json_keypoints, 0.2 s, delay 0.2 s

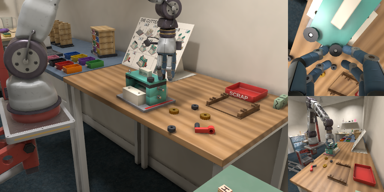R 769 -95 944, 0 0 -100, 72 69 0, 27, tips 19 -22 146, 18 21 147, -18 19 146, -18 -18 146. Base. Camera 182 -938 1279, 46 80 -38, 87 -50 0
{"arm": {"points": [768.3, -94.5, 1063.9, 751.5, -110.8, 943.9, 785.5, -78.4, 944.0], "thumb": [18.5, -21.9, 146.2], "index": [18.4, 21.1, 146.6], "middle": [-18.4, 18.8, 146.0], "ring": [-18.4, -18.4, 146.3]}, "base": [0.0, 0.0, 0.000]}

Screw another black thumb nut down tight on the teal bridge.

{"arm": {"points": [764.6, -95.9, 1064.1, 753.4, -102.8, 944.1, 776.5, -89.2, 944.2], "thumb": [18.5, -1.1, 138.1], "index": [18.4, -7.3, 134.1], "middle": [-18.4, -8.0, 134.4], "ring": [-18.4, 8.9, 133.6]}}
